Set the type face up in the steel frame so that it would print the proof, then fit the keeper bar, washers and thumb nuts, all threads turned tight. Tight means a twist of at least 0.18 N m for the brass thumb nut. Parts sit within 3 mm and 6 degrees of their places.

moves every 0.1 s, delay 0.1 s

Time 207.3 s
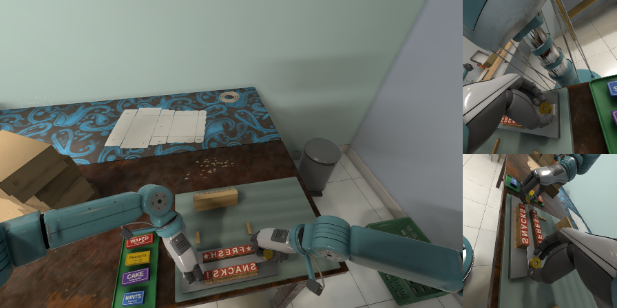C547 R523655303502600501405501531030t515524624i524569626m506569625e609585272 L469655293500600500419500559029t515475625i524431625m506431625e399580268

R500500501499452500500 L500500499501453500500
R499499500499452501500 L500500499501453500500
R498499500499453501500 L500500499500454499500
R499499500499454500500 L501500499500455499500
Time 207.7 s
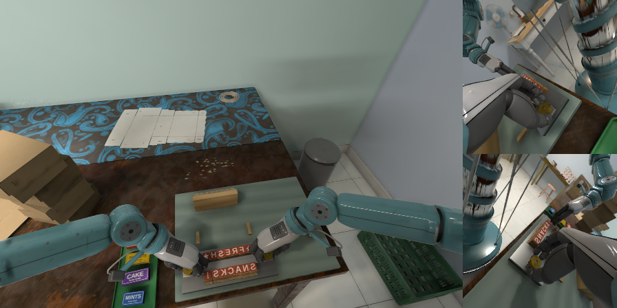C547 R524655303500600500407501464030t515524624i524569626m506569625e602582284 L469655293499600500400499494029t515475625i524431625m506431625e389581256

R499499500500453500500 L501500499500454499500
R499500500500451500500 L501500500500451500500
R500500500500449500500e460499526 L500500500501448500500
R500500501500447499500 L500500501501445500500
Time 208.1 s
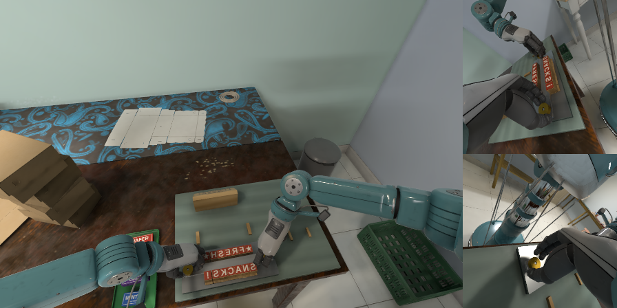C547 R523655303500600500452500412030t515524624i524569626m506569625e587582295 L469655293500600499426499433029t515475625i524431625m506431625e391594240

R500500501501445499500 L499501501501444501500
R499501500500444499500e459492519 L499501501500443501500
R500502500500444499500 L499502500500443501500
R500502501501444500500 L500503500500444501500
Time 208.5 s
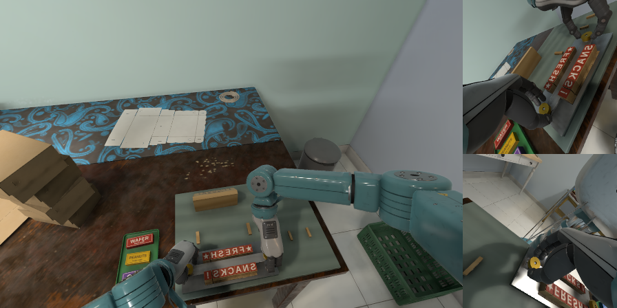C547 R523655303500600500530500404030t515524624i524569626m506569625e570580302 L469655294501600500498500400029t515475625i524431625m506431625e410609227

R500502500500452500500 L501503499500451501500
R500502500500463500500 L501502498500462501500
R500502500500477500500 L500502498499476501500
R499501500 L500501499499489501500
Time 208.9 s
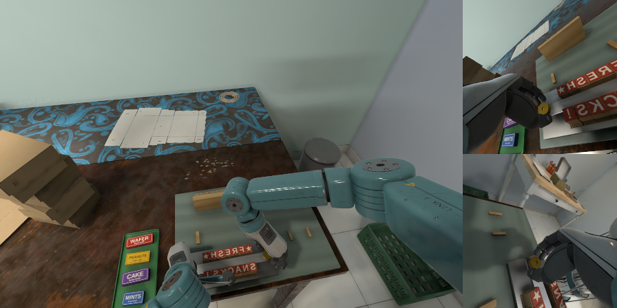C547 R523656303500600500582500443030t515524624i524569626m506569625e563579304 L469655293501600500560500420029t515475625i524431625m506431625e429615223

hold
hold
Rt500501500i500499500 L501500500500501500500t500498499
R500500500500502500500t500506500i500494500m500496500 L501500500500503500500t500494499i500504500m500504500
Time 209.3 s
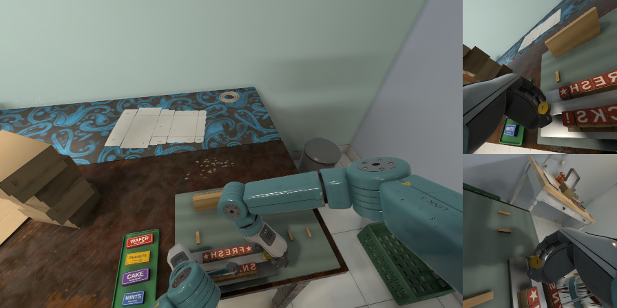C547 R523656303500600500583500444030t515524624i524569626m506569625e562579304 L469656293500600500562500422029t515475625i524431625m506431625e431615224

R500499500500506500500e500497501 L500500500500506501500t500495500e491498503
R500499500500515500500t500505500i500494500m500496500 L500500500500515500500i500504500m500504500
R500500500500525500500t500499500i500497500m500495500 L500500501500525500500t500502500i500505500m500504500
R500500500500538500500t500503499i499498499m500499499 L499500500500538500500t500497499i500501500m500501500
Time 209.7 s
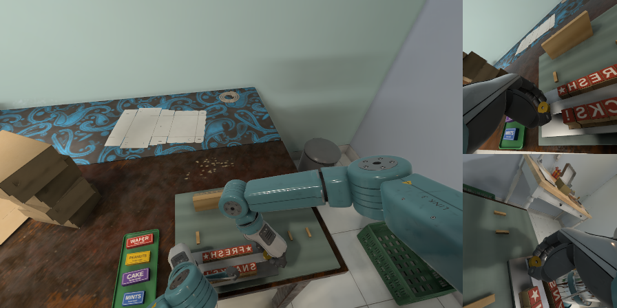C547 R523656303500600500570500428021t515528625i525564626m506565625e564579304 L469656293500600500544500410022t515472625i524435625m506435625e423614224

R500500500500549500500t501508498i499496499m500498499 L500500500500549500500t500491498i499502499m500502499e443481510
R500500500500554500500t502514496i499494498m500496498 L500500500499554499500t501486496i499503498m500503498
R500500500500555500500t502512497 L500500500499555499500i499505498m500504498
R500500500500555501500t502509498i499495499m500497499e541502484 L500500500500556499500i499506499m500505499
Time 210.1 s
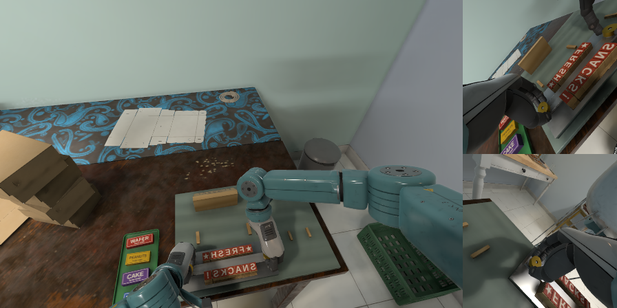C547 R523656303501600500502500400019t515529624i525563625m507564625e577582299 L469656293499600500471500404020t516470624i524435625m506435625e400604230

R501500500500555501500 L500500500500556499500
R501500500500552500500 L500500500499553499500m500505498
R500500500500549500500t502510498i498495498 L500500500499550499500
R500500500500547500500t502511497i498494498m500496498 L500500500499547500500
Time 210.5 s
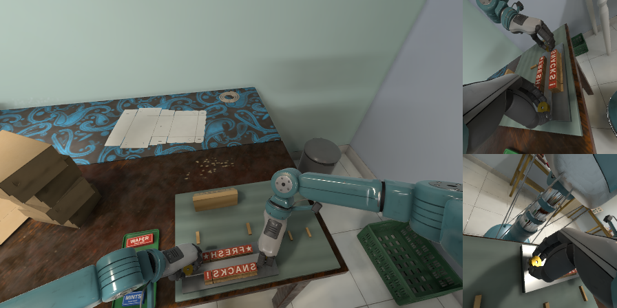C547 R523656303501600500432501427019t515529624i524564626m507565625e594582291 L469656293500600501412500453019t515470624i523436625m506435625e388587247

R500500500500546501500e532494478 L500500501499545500500
R500500500500546501500i499493498 L500500501499545500500
R500500499500547501500t502511497m499495499e525504469 L500500500499547500500
R499500499500549501500t502512497e519519456 L500500500499550500500
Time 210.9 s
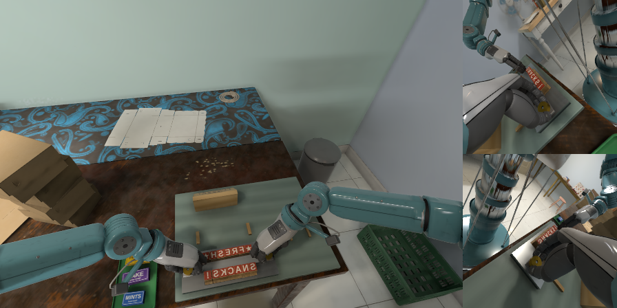C547 R523656303501600500403501477019t515530624i524564626m507565625e606581280 L469656294499600501400499508019t516470624i524435625m506435624e392579263

R500500499500549500500e511526451 L500500500499550500500
R500500500500549500500 L501500500499550500500t499489497m500505499
R499501500500551500500m500495498 L501500499499551500500
R499501500500554500500 L501500499500554500500
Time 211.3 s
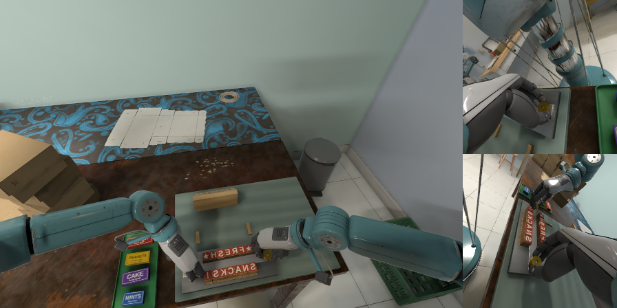C547 R523656303500600500411500546019t515530624i524564625m506564625e608592260 L469656294500600500431500572019t516470624i524435625m506435625e407578274

R500500500501556500500 L501500499500556500500
R500500500501557499500 L500500500500556501500e545493520
R500500501500557499500 L500500499500556501500
R500501501500557499500 L500500499500556501500
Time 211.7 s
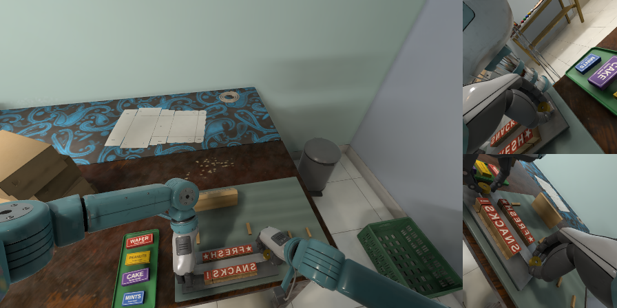C547 R523656303500600500471500596019t515530624i524563625m506564625e589608238 L469656294500600500503500600019t515470624i524436625m506435625e425576282

R500501500500549499500 L501500500500548501500
R500500499500537499500e458510493 L500500500500536501500e518493506
R500500499500522499500 L500500500500521500500
R500500500500509499500e493502505 L500500500500509500500
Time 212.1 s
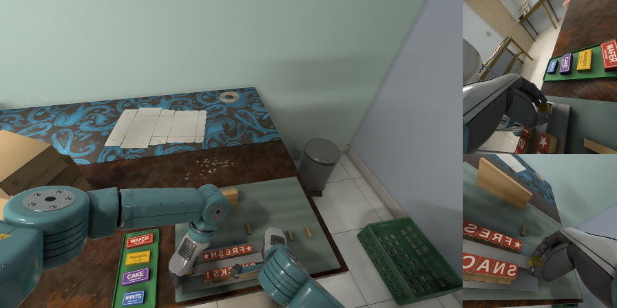C547 R523656303500600500533500594019t516529624i524563625m506563625e571614232 L469656294500600500561500579019t515470624i523436625m506436625e433574285

hold
hold
R500500500500497500500t500512497m500497499 L500500500500497500500t501489497i500504498
R500500500500494500500t500505498i499497499m500499499 L500500500500493500500t500495499i500502499m500502499
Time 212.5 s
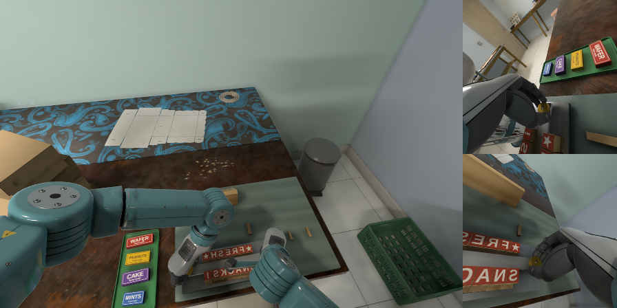C547 R523656303500600501537499593019t516529624i524563625m506563625e571614233 L469656294500600500564500577019t514470624i523436625m506436625e433574285

R500500500499485500500t500499500i500501500m500501500 L500499500500485500500t500501500i500499500m500499500
R500499500499475500500 L500498500500476500500
R500498500500461500500t499499500i500502500m500502500e550485519 L500498499500462500500t501502500i499498500m500498500
R500498500500449500500t499498500i500502500m500503500 L500498499500451500500t501502500i500498500m500498500
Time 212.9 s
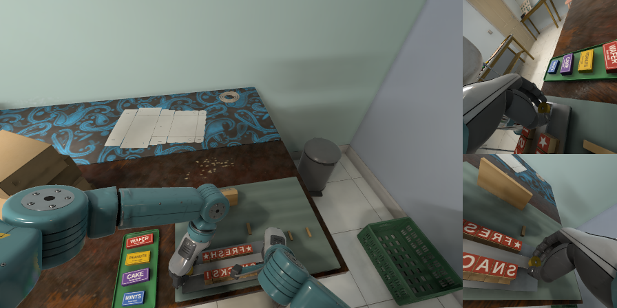C547 R523655303500600500512500599022t517527625i524565626m506564625e583611236 L469655294500600500541500591023t514472624i524435625m506434625e428575283

R500498500499444500500t499497500i500504500m500504500 L500499500500445499500t501502500i500497500m500497500e463505489
R499499499499443500500t500497500m500502500 L500499500500445499500m500498500
R498500498499443500500t500498500m500501500 L500500500500445500500i500498500
R499500498499443500500m500501500 L500500500500445500500t501501500e456504476
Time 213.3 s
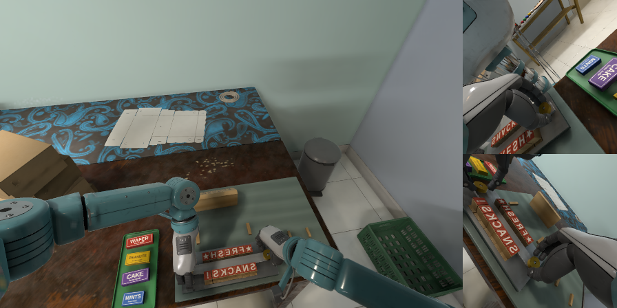C547 R523655303501600501430501571029t516524625i524569626m506568625e605597255 L469655293499600500455500589028t514474624i524432625m506431625e412578277

R501499500499447501500t499500500 L500500499500448499500i500499500
R502499501499451501500 L500500500501452499500
R501500501499452501500 L500500499501453500500
R501499501499451501500 L500500499500451500500
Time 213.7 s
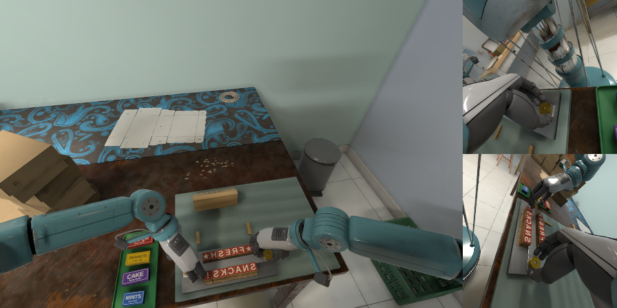C547 R523655303501600501401501515030t515524625i524569626m506569625e608583275 L469655294499600500410499544029t515475624i524431625m506431625e396579266

R500499500499450501500m501501501 L500500499500451499500e474507468
R499499500499451500500 L500500499500452499500e481515464
R498499500499452500500 L501500499500453499500
R499499500499451500500 L501500499500452500500
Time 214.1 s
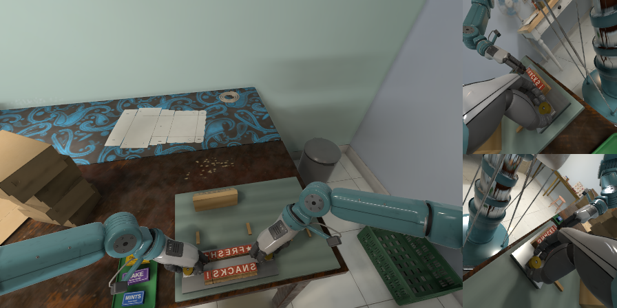C547 R523655303501600501415501447030t515524625i524569626m507570626e598583287 L469655293499600500403499476029t515475624i524431625m506431625e388584252

R499499500499450500500 L501500500500451500500
R499500500500448500500 L500500501501448500500
R500500500500446500500e458496524 L500500501501445500500
R500500500500445499500e458491524 L500501500501443501500
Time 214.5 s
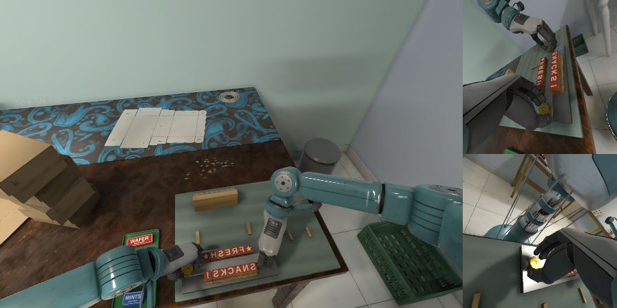C547 R523655303499600500474500404031t515524625i524569626m507570626e581583297 L469655293500600500443500418029t515475624i524431625m506431625e395599234

R500500500500445499500 L500501500500443501500
R500501500500444499500 L500502500500443501500
R500502500500445499500e468493510 L500503499500444501500
R499502500500454500500 L501503498500453501500
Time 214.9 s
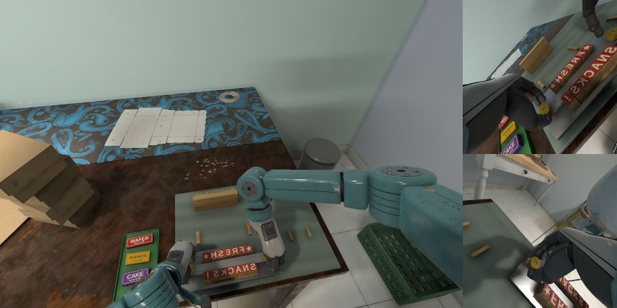C547 R523655303500600500552500415031t515524625i524569626m507570626e566580303 L469655294501600500522500402029t515475624i524431625m506431625e418612224

R500502500500465500500 L501502499500465501500
R500502500500480500500 L501501499499480501500
L501501499499492501500
hold
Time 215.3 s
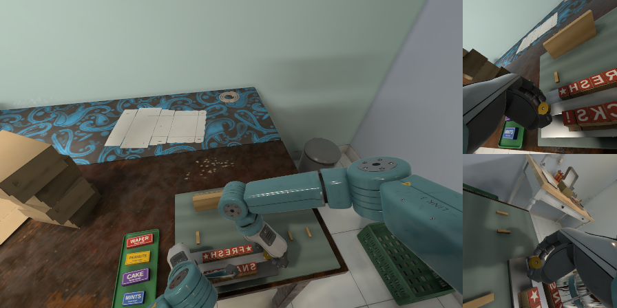C547 R523656303500600500583500444031t515524625i524569626m507570626e562579304 L469656293501600500561500421029t515475624i524431625m506431625e431615223

hold
R500500500500500500500
Rt500506500i500495500m500495500 Lt500497500i500504500m500504500
R500499500500502500500i500494500m500494500 L500500500500502500500t500496500m500505500
R499499500500506500500t500506500i500494500m500494500 L500499500500505500500i500505500m500505500
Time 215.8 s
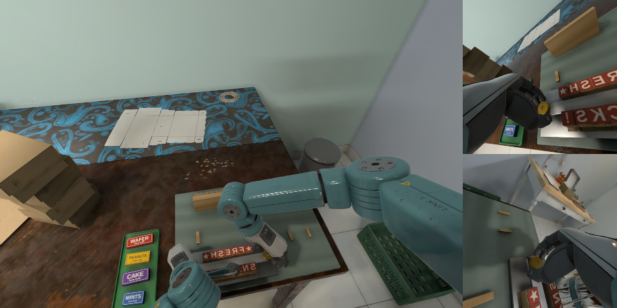C547 R523656303500600500583500444026t515526625i524567626m507567626e562579304 L469656293500600500561500421026t515474624i524433625m506433625e431615223

R500500500500511500500t500503499i499499499m500499499 L500499500500511500500t500497500i500505500m500505500e485498502
R500500499500517500500t501513496i499495498m499494497 L500500500500518500500t501491498i499505499m500505498
R500500500500525500500t503523492i498490496m499490495 L500500500500526500500t502476492i498511496m499511495
R500500500500532500500t504529489i498486496m499486494 L500500500500531500500t503465484i497517493m499516491
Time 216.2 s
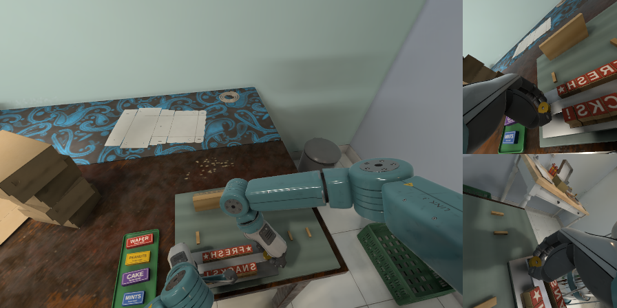C547 R523656303500600500570500429020t514529624i524564625m506565625e565580303 L469656293500600500544500410020t516472624i524436625m506437625e422613224

R500499499500534500500t504530488i498485495m499486494 L500500500500533500500t503467486i498515494m499515493e460487507
R500499499500534500500t504531487i497484495m499485494 L500499500500534499500i498517494m500516493
R500499499500534500500t504530488i497485495m499486494 L500499500500534499500i498516494m500515493
R500499499500534501500t504528489i497487495m500487495e523501493 L500499500500534500500t501470488i498515495m500514494
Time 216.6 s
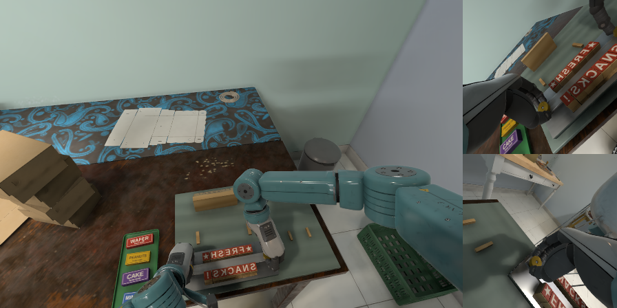C547 R523656303501600500528500404017t514531624i524563625m506563625e573582301 L469656293500600500497500400017t517470624i524437625m506438625e406607227

R500500500500533501500t504526491i498488496m500489496 L501499500500534500500t501473489i498514495m499513494
R500500500500533501500t504523491i498489496m500490496 L501500500499534499500t500475491i498512496m499512495
R500499500500534500500t503521493i498490497m500491497 L500500500499534499500t501477492i498511497m499511496
R500500500500534500500t503520493i498491497 L500499500500533500500t501479493i498510497m500510496
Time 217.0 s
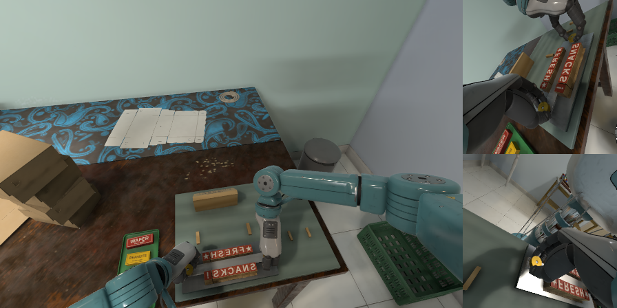C547 R523656303500600500479500402018t514530624i524563625m506563625e583582296 L469656293500600500449500414018t516470624i524437625m506437625e394598235

R500500500500533500500t503519494m500492497 L500500500500533500500t501480493
R500500500501533500500t503518494e527498486 L500500500499534500500t501481493i498509497m500509496
R500500500501534500500 L500500500499534500500
R500500500500534501500 L500500500499534500500t501480493i498510497
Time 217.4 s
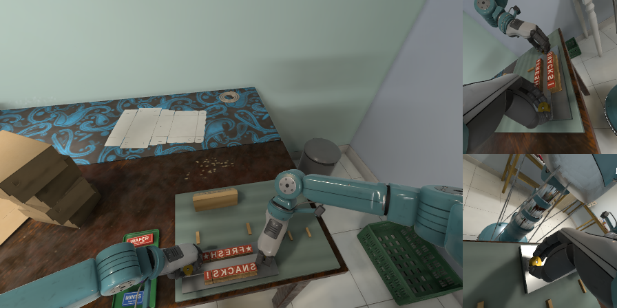C547 R523656303501600500430501428018t515530624i524563625m506564625e594582290 L469656293499600500412500453018t516470624i524437625m506437625e388588247

R500499500500534501500t502519494 L500499500499534499500t501478493i498511497m500510496
R500499500500534500500t502521493i498490497m500491496 L500499500499534499500t501477492i498511496
R500500500500534500500i498489497 L500500500500534500500
R500500500500534500500 L500500500500534500500t500478492
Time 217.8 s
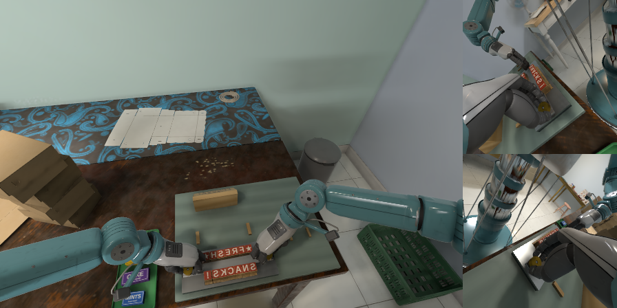C547 R523656303501600500405501470018t515530624i524563625m506564625e603581283 L469656293500600500400500501018t516470624i523436625m506437625e390580259

R500499500500534500500 L500500500500535500500m500511495
R500499500500534500500 L500500500499535500500
R500500500500534500500 L500499500499534500500t500477491i498513496
R500500500500534500500 L500499499500534500500e524497521
